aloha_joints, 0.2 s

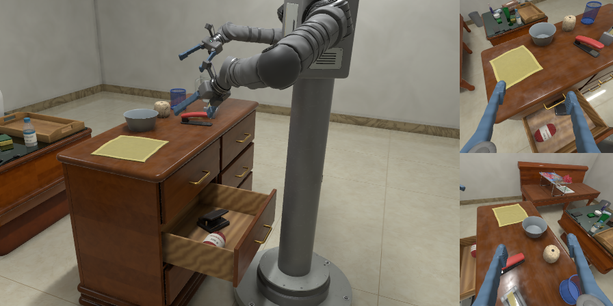R joints -43 63 40 122 113 -49 140, 461 -409 652, 70 50 -51, 68 -69 26, 124. L joints 70 58 -100 136 39 -52 -129, 446 84 562, 51 -54 -67, -83 -51 -22, 124. Camera 426 1413 956, -8 -92 -38, -100 7 2
[1.221, 1.012, -1.741, 2.380, 0.683, -0.907, -2.258, 1.00, -0.748, 1.093, 0.706, 2.125, 1.974, -0.856, 2.443, 1.00]

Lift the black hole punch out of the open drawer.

[1.019, 0.941, -1.747, 2.310, 0.464, -0.923, -2.139, 1.00, -0.748, 1.093, 0.706, 2.125, 1.975, -0.857, 2.443, 1.00]
